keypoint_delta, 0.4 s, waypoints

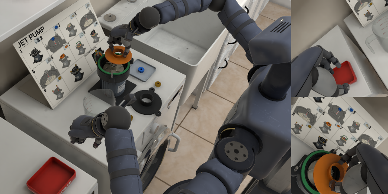R -17 845 968, -1 100 0, -87 -1 49, 25, tips 16 18 124, 15 72 125, 7 44 64, -9 40 58, -21 40 53. L -86 844 552, 0 100 0, 87 0 -49, 25, tips 15 -19 125, 15 -75 125, 6 -43 74, -10 -40 66, -22 -39 59. Base. Camera 1059, 8 75 66, 99 -11 0

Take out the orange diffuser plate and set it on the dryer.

R593491536487499507513499492t501522495i503479495m500501499r499501499l500501499 L501499501496501502504500497t500500500i501500500m500500501r500500500l500500501 B500500500
